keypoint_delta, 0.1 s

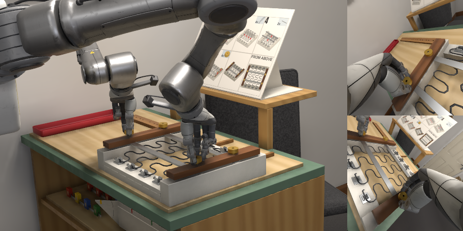R 33 479 1353, -1 100 0, 44 0 90, 22, tips 15 30 134, 25 69 135, 7 68 135, -11 43 71. L -155 480 1618, 0 100 0, 18 0 -98, 19, tips 15 -30 135, 26 -66 136, 7 -65 135, -11 -47 60. Base. Camera 592, -1 26 96, 100 5 0

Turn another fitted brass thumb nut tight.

R500500500507500515492500484t501516496i499492498m500493497r500500497 L500500500497500515502500485t499484496i498510497m500505498r500500500 B500500500
